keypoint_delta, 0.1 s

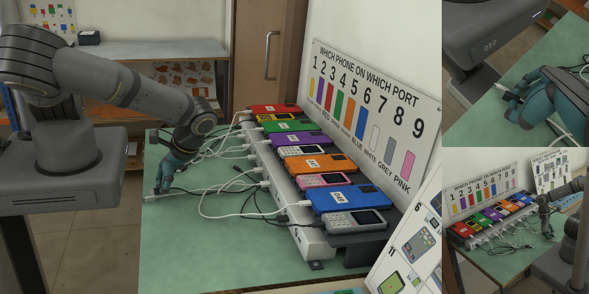R -130 478 677, -23 86 -45, -32 37 87, 0, tips 14 30 90, 17 46 92, 6 37 53. Base. Camera 502, 1 46 89, 100 -1 0

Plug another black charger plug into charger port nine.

R495501498517495487513497485t504511495i501490493m500500500 B500500500
